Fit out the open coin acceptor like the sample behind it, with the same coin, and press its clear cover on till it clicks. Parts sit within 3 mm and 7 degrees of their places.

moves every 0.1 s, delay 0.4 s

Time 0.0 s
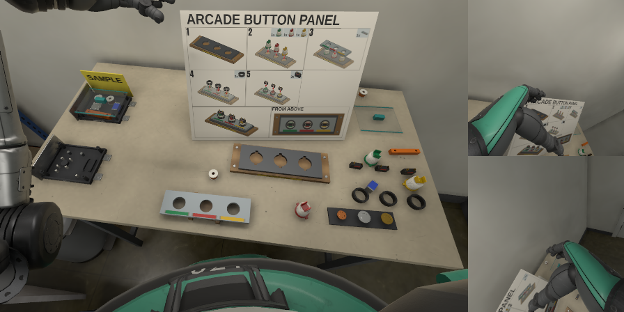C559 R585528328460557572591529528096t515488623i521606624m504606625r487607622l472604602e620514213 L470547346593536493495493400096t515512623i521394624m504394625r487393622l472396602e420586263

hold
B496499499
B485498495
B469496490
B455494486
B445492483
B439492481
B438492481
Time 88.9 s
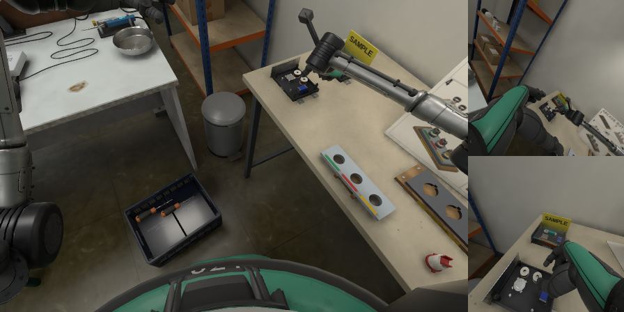C559 R559614389480588542588498547015t515526624i515568625m506544572r490541565l478539559e594564285 L470547346593536493495493400096t515512623i521394624m504394625r487393622l472396602e420586263

hold
Ri500500501
Rt500496501i500506502m499500504
Rt499485502i501516502m499504521
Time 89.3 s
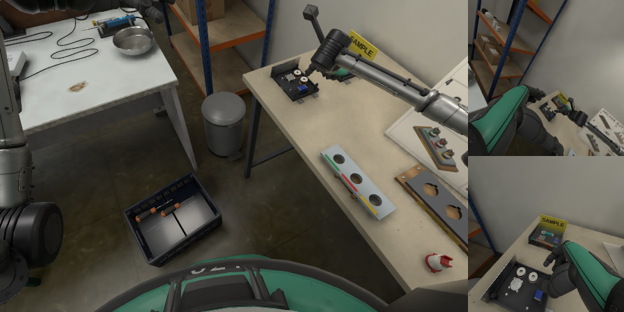C559 R560613388479589542588498547015t515526624i515568625m506543574r490540566l479539559e595564285 L470547346593536493495493400096t515512623i521394624m504394625r487393622l472396602e420586263

Rt500472501i504528501m498527543
Rt500468498i508530498m499552544
Rt501476496i506521496m500551527
Rt500488497i505510497m502538507
Rm502518500
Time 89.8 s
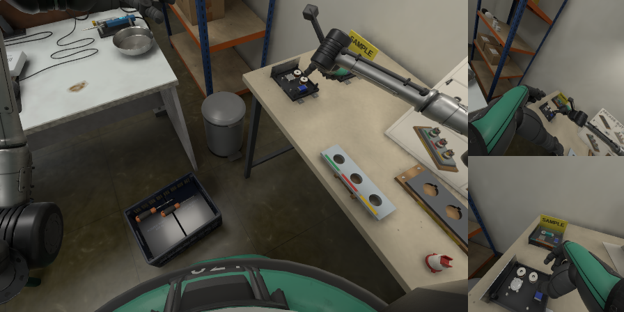C559 R560613388479589542588498547030t515517626i516579627m506544589r490540566l479539559e595564285 L470547346593536493495493400096t515512623i521394624m504394625r487393622l472396602e420586263

hold
Rt500499500
Ri500503499
hold
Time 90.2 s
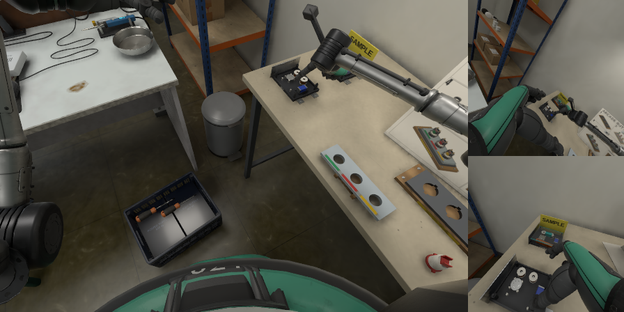C559 R560613388479589542588498547096t515489623i523603625m505601625r490540566l479539559e595564285 L470547346593536493495493400096t515512623i521394624m504394625r487393622l472396602e420586263

hold
R500498497499498500500t500506501i500498500m500498500
R499497494499495499500t500511501i500492501m500493500
R498494490499491498500t500516501i500488500m500488500
R498492486499488497500t500513500m500487500
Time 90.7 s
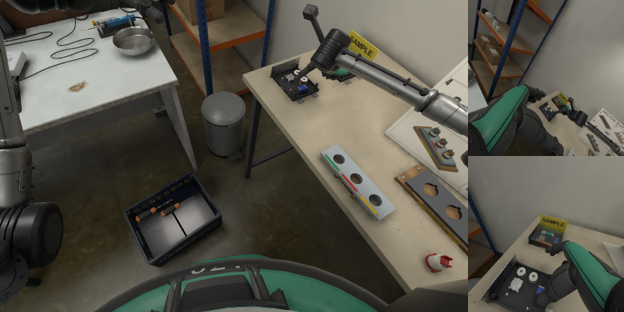C559 R560613388479589542588498547096t515487623i524605624m506606625r490540566l479539559e595564285 L470547346593536493495493400096t515512623i521394624m504394625r487393622l472396602e420586263

R497490482499484497500t500513500i500496498m500488500
R496490479498482497500t500513500i500494499m500488500
R495490477498481497500t500514500i500489500m500488500
R495491477498481497500t500512500i500488500m500488500
